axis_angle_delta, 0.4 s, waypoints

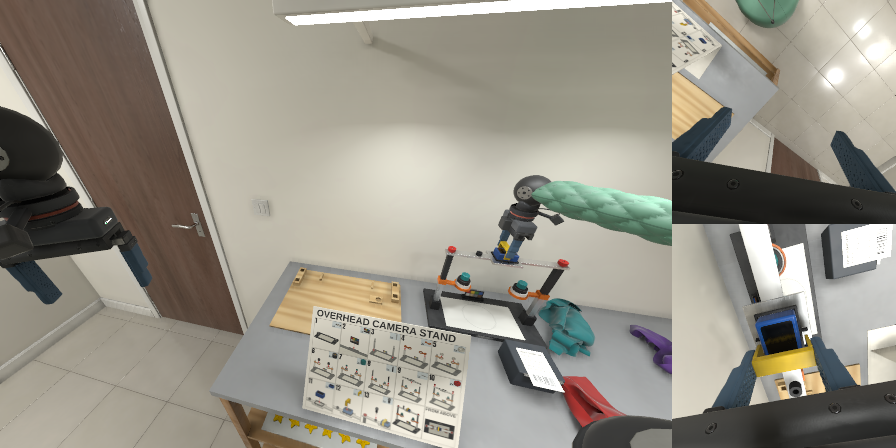R 564 -755 347, 0 0 -100, -87 50 0, 57. L 499 252 538, 0 0 -100, 0 100 0, 110. Base. Camera 146 -30 797, 83 -25 -50, -29 -96 0

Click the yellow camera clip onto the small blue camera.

right position: 0.1 0.0 -0.3; rotation: 0.47 -0.66 0.59 0.8; gripper: 4.8
left position: 0.0 0.0 0.0; rotation: -0.98 -0.17 -0.07 0.1
